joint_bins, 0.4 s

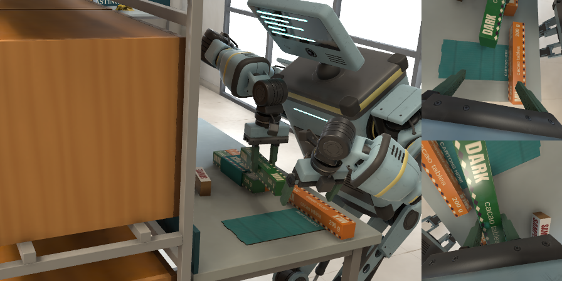R joints 150 4 -102 101 -64 76 17, 397 55 97, 0 -1 -100, 96 -27 0, 39. L joints 90 60 -37 112 -70 103 127, 432 267 99, -14 -46 -88, -96 28 0, 110. Torso joints 343. Base. Camera 1353 1179 656, -54 -78 -32, -83 55 5

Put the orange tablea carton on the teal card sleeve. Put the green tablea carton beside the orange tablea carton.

128 129 128 128 128 128 128 83 128 128 128 128 128 128 128 255 128 131 171 147
